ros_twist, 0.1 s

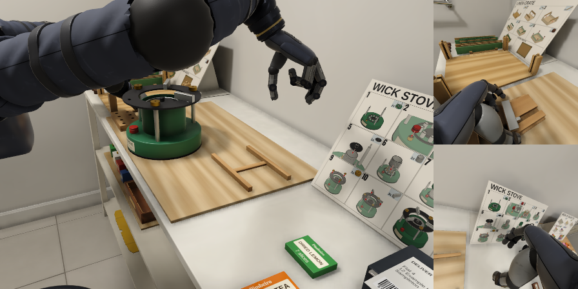R 610 -330 261, 0 1 -100, 77 -64 0, 56, tips 15 11 124, 24 82 125, 6 82 126, -10 40 66, -21 39 60. L 547 301 43, 61 -16 -78, -25 -97 0, 52, tips 15 -1 125, 15 -92 126, 6 -44 74, -10 -40 66, -22 -39 60. Base. Camera 103 -832 479, 49 76 -43, 85 -53 2

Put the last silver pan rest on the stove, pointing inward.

right_twist: {linear: {x: 0.000, y: 0.000, z: 0.000}, angular: {x: 0.00, y: 0.00, z: 0.00}}
right_gripper: {position: 0.056}
right_thumb: {thumb_x: 0.000, thumb_y: 0.000, thumb_z: 0.000}
right_index: {index_x: 0.000, index_y: 0.000, index_z: 0.000}
right_middle: {middle_x: 0.000, middle_y: 0.000, middle_z: 0.000}
right_ring: {ring_x: 0.000, ring_y: 0.000, ring_z: 0.000}
right_little: {little_x: 0.000, little_y: 0.000, little_z: 0.000}
left_twist: {linear: {x: -0.001, y: 0.000, z: -0.021}, angular: {x: 0.00, y: 0.00, z: 0.00}}
left_gripper: {position: 0.052}
left_thumb: {thumb_x: 0.000, thumb_y: 0.000, thumb_z: 0.000}
left_index: {index_x: 0.000, index_y: 0.000, index_z: 0.000}
left_middle: {middle_x: 0.000, middle_y: 0.000, middle_z: 0.000}
left_ring: {ring_x: 0.000, ring_y: 0.000, ring_z: 0.000}
left_little: {little_x: 0.000, little_y: 0.000, little_z: 0.000}
cmd_vel: {linear: {x: 0.000, y: 0.000}, angular: {z: 0.00}}
